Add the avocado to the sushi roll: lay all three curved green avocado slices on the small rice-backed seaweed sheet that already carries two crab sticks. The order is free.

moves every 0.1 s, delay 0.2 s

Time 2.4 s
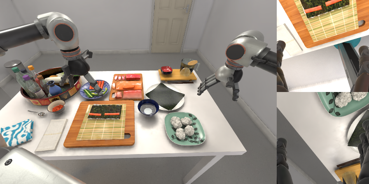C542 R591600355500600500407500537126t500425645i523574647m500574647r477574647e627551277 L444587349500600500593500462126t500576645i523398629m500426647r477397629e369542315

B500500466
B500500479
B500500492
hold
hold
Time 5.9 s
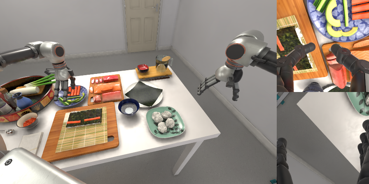C542 R591600355500600500407500537126t500425645i523574647m500574647r477574647e627551277 L400623387500600495507505600027t500524645i523397629m500479646r477402633e368551315

L492518506500484500500r500496496
L494515505500487500500r500497497
L496509503500492500500
hold
hold
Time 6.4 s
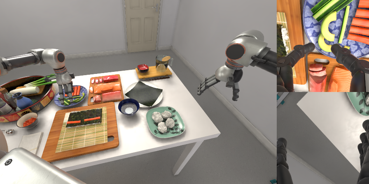C542 R591600355500600500407500537126t500425645i523574647m500574647r477574647e627551277 L396633391502600494476506597028t500524645i523397629m500478646r477398630e370553318

hold
hold
L498506500493499498500
L496513499487499497500
L495516500484500496500
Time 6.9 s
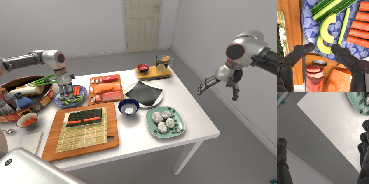C542 R591600355500600500407500537126t500425645i523574647m500574647r477574647e627551277 L395633391502600495474506596028t500524645i523397629m500478646r477398629e370553318

L496516500485500496500
L497517499489499497500
L498518498494500498500
L499517499498500499500
L499514500
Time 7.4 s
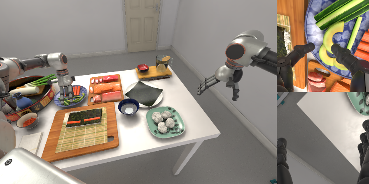C542 R591600355500600500407500537126t500425645i523574647m500574647r477574647e627551277 L393642390509595469474532591028t500524645i523397629m500478646r477398629e382559329

hold
L500502500
hold
hold
hold
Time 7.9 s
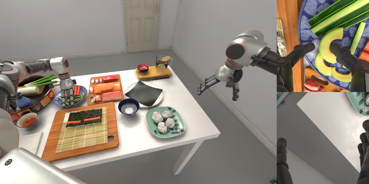C542 R591600355500600500407500537126t500425645i523574647m500574647r477574647e627551277 L393648390510594467474534590028t500524645i523397629m500478646r477398629e384563331

hold
Lt500494500m500505500
hold
L500500500t500494500
Lt500494500m500505500
Lm500505500
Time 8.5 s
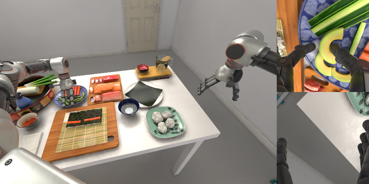C542 R591600355500600500407500537126t500425645i523574647m500574647r477574647e627551277 L393648390510594467474534590022t500521645i523397629m500481647r477398629e384563331

Lt500497499i500501501m500504499r500502502
Lt500496498i500502502m500505498r500504504
Li500503503r500505504
L500501500t500496499r500505504
Li500502502r500502502
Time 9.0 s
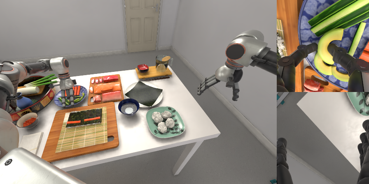C542 R591600355500600500407500537126t500425645i523574647m500574647r477574647e627551277 L393648390510594467474534590015t500517645i523399630m500484647r477399631e384563331

Lr500502502
Li500501501
Lr500500499
hold
hold
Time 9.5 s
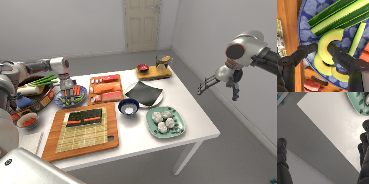C542 R591600355500600500407500537126t500425645i523574647m500574647r477574647e627551277 L393648390510594467474534590015t500517645i523401633m500484646r477404635e384563331

Lm500504499
hold
hold
L500489500e498491499
L503478497
L513474486502496501500
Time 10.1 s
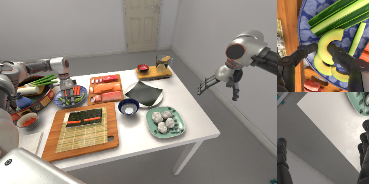C542 R591600355500600500407500537126t500425645i523574647m500574647r477574647e627551277 L393647390510594467474534590015t500517645i523401633m500484646r477406637e384563331

L524476475504492503500e468486471
L531483466507489504500e466491466
L536490462508487504500
L538494461509486504500
L537496462508486504500
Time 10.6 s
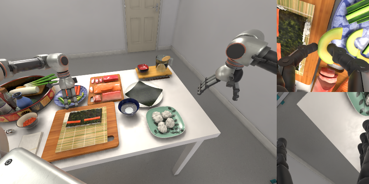C542 R591600355500600500407500537126t500425645i523574647m500574647r477574647e627552277 L404636378508597477460524589015t500516645i523401633m500484646r477407637e372555320

L534496465507487503500
L530498469506489502500
L522504477504493501500
L514510485501497501500
L507508492500499500500
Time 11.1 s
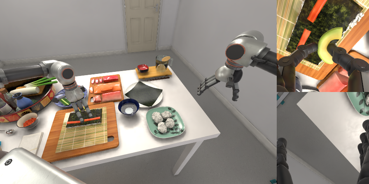C542 R591600355500600500407500537126t500425645i523574647m500574647r477574647e627551277 L422635360505600494439508579015t500516645i523401633m500484646r477407637e362556307

hold
hold
hold
hold
L500508500
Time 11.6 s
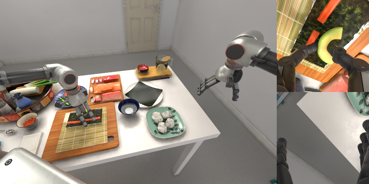C542 R591600355500600500407500537126t500425645i523574647m500574647r477574647e627551277 L425637357505600495438507578014t500516645i523401633m500484646r477407637e362556307

L500515500500499500500
L500514500
L500510500
L500506500
hold
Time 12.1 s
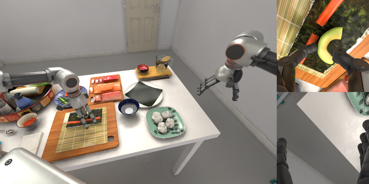C542 R591600355500600500407500537126t500425645i523574647m500574647r477574647e627551277 L425642356505600495437507578014t500516645i523401633m500484646r477407637e363556308

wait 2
Lt500498499m500503499r500495496
Lt500501499i500499499m500500499r500494495
Lt500506499i500497497m500496500
Lt500507499i500496496m500494500r500495496
Lt500507500i500496496
Lt500504500
Lr500496496
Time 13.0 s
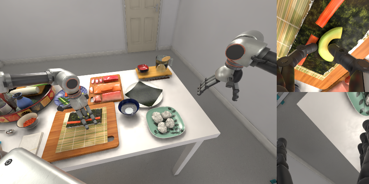C542 R591600355500600500407500537126t500425645i523574647m500574647r477574647e627551277 L425643357505600495437507578021t500520645i523401633m500481646r477404635e363557308

Lr500496496
hold
Lr500497498
L500495500
L500486501r500496496
L497479507500499500500r500498498
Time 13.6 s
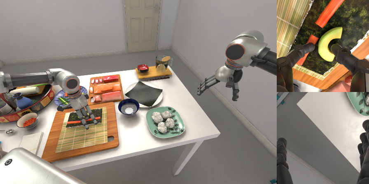C542 R591600355500600500407500537126t500425645i523574647m500574647r477574647e627551277 L425643356505600495437507578028t500524645i523402633m500478646r477400632e363557308

L491477518500498500500
L485483530500496501500
L482495538500493501500
L480503542500492501500
Re499500500 L480506542501492501500e513495518
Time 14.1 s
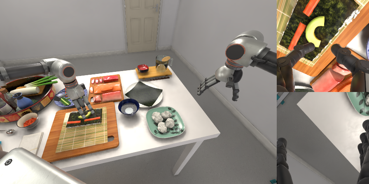C542 R591600355500600500407500537126t500425645i523574647m500574647r477574647e627552278 L420633367505600495434507574028t500524645i523402633m500478646r477398629e363555309

L481505539501492501500
L483504534501493501500
L485504528501494501500
L488503524501495500500
L493502516501497500500
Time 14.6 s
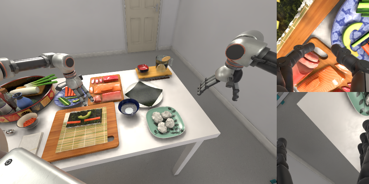C542 R591600355500600500407500537126t500425645i523574647m500574647r477574647e627551277 L410636387504600495423506564028t500524645i523402633m500478646r477398629e370554318

L497502507
hold
hold
hold
L496503497497503496500t500506500m500494500
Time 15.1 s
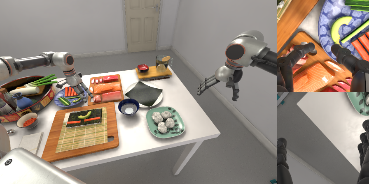C542 R591600355500600500407500537126t500425645i523574647m500574647r477574647e627551277 L407637393504600496421506561028t500524645i523402633m500478646r477398629e374554322

L493506494493506492500t500511500m500489500
L492508494491507490500
L493510495492507490500
L494514495495505493500
L496517496497503497500
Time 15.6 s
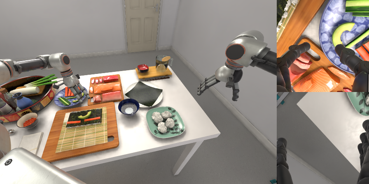C542 R591600355500600500407500537126t500425645i523574647m500574647r477574647e627551277 L404639391516598485428522566046t500532645i523402633m500469647r477398629e374557323

L498515498
L499512499
hold
L500502500
hold
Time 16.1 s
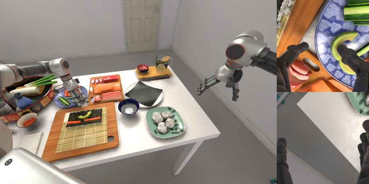C542 R591600355500600500407500537126t500425645i523574647m500574647r477574647e627551277 L403647389519596480432528568049t500534645i523402633m500467647r477398629e376561324

hold
L500500499t500498500m500503500
L501500498t500492500m500508500
Lt500488500m500512500
L501500498m500512500
Lt500498500m500502500
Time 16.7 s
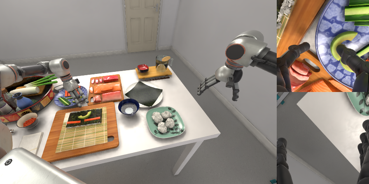C542 R591600355500600500407500537126t500425645i523574647m500574647r477574647e627551277 L403647389519596481432527568043t500532645i523402633m500471647r477398629e376561324

L502501498t500498500i500497498m500503499r500502502
L502501498t500498500i500496496m500502500r500499500
L501500498t500496500m500504500
L501500498t500496500
L502501498t500496500
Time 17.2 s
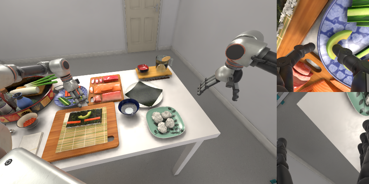C542 R591600355500600500407500537126t500425645i523574647m500574647r477574647e627551277 L404646388519596481432527568028t500525645i523400631m500479646r477398629e376560324

L502500498t500496500
L502500498t500499500i500501502m500503499r500501500
L502500498500500500500t500499500i500499500m500501500r500499499
L502500498501500501500t500499500i500500501m500503499r500499499
L503501498503500502500t500498500i500503503r500499499
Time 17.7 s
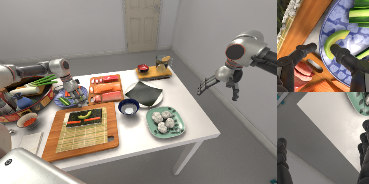C542 R591600355500600500407500537126t500425645i523574647m500574647r477574647e627551277 L404646387519596481432527568022t500522645i523398629m500482646r477400631e375560323

L503501497504500503500i500501500m500499500r500497497
L502500497503500504500t500499500m500501500r500498498
L502500498503500504500t500498500i500501500m500502500r500498499
L502500498504500504500i500500499m500502500r500500499
L502500497504500504500i500499499r500501500
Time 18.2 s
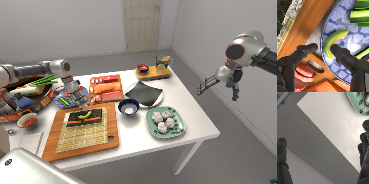C542 R591600355500600500407500537126t500425645i523574647m500574647r477574647e627551277 L405646386514598486431519569021t500522645i523401632m500484646r477401632e373559321

L502501498504500503500t500499500i500494495m500499501r500497497
L501501499503500503500t500497500i500495496m500497501r500496497
L501501500502500502500t500496500
L501501500i500497497
Lt500496500
